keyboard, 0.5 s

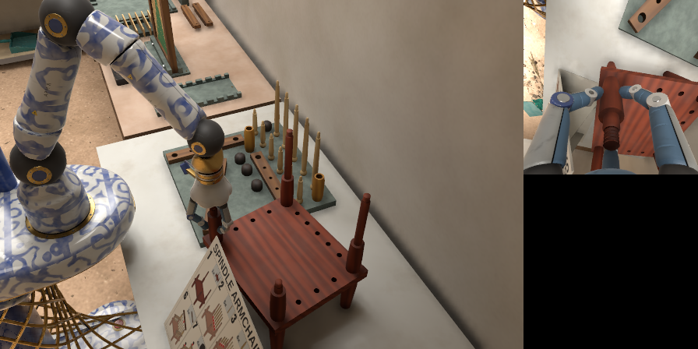R -116 855 755, 0 100 0, 97 0 24, 26, tips 0 -20 146, 18 12 146, -18 11 147. Base. Camera 1064, 0 68 73, 100 1 0

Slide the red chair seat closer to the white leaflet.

> a10 f4 w6 q2 x15 index 1 -1 1
